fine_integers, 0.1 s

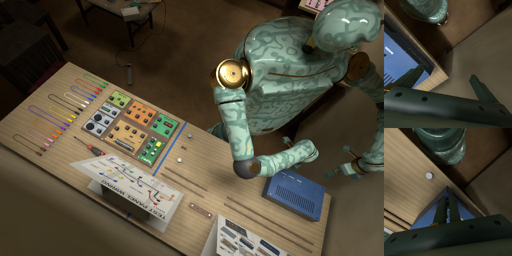R 296 74 99, 0 1 -100, -32 95 0, 8. L 390 320 133, 0 0 -100, 0 100 0, 110. Base. Camera 464 -503 1034, -42 17 -89, 20 98 10
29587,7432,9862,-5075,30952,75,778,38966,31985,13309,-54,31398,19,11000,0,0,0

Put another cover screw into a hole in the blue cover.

29517,7448,9542,-5083,30945,91,0,38964,31973,13316,-53,31397,20,11000,-12,-14,-4
